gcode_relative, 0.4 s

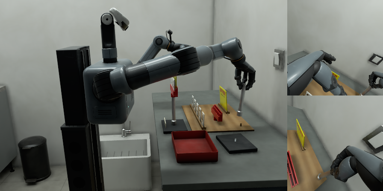R 656 151 1065, -5 -3 -100, 83 55 -6, 1, tips 19 38 122, 24 49 122, 6 62 126, -13 51 121. L 444 393 1186, 59 -60 -55, -71 -71 1, 96, tips 17 13 122, 29 -106 124, 6 -107 125, -18 -107 121. Base. Camera 325 -1173 1384, -11 96 -26, 99 10 -5

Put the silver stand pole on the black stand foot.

T1 G91 G1 X-28.7 Y-82.3 Z4.0 A0.0 B-1.5 C10.2 S0.0
T1 M100 (index) 0.0 -1.5 0.0
T1 M100 (ring) 0.1 -0.9 0.0
T2 G91 G1 X0.2 Y0.3 Z-0.2
